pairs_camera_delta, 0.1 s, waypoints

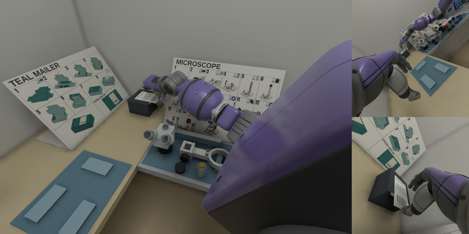R -101 -107 782, -5 30 95, -78 -61 15, 55, tips 15 12 124, 21 82 126, 4 82 126, -13 83 122. L -456 147 279, 15 64 75, -59 67 -45, 65, tips 15 -7 124, 21 -87 125, 4 -87 125, -13 -87 122. Base. Head -56 38. Camera 1265, 0 -79 -61

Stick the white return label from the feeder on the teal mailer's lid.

R: position x=+1 y=+18 z=+14 rotation rx=+0.1 ry=+0.1 rz=-0.1 grip=+1 thumb thumb_x=+0 thumb_y=-1 thumb_z=+0 index index_x=+0 index_y=-1 index_z=+0 middle middle_x=+0 middle_y=-1 middle_z=+0 ring ring_x=+0 ring_y=-1 ring_z=+0 | L: position x=+0 y=+0 z=-1 rotation rx=+0.5 ry=+0.2 rz=-0.4 grip=-1 thumb thumb_x=+0 thumb_y=+0 thumb_z=+0 index index_x=+0 index_y=+0 index_z=+0 middle middle_x=+0 middle_y=+0 middle_z=+0 ring ring_x=+0 ring_y=+0 ring_z=+0 | base forward=+0 left=+0 turn_left=+0.0 | head pan=+0.7 tilt=+0.1
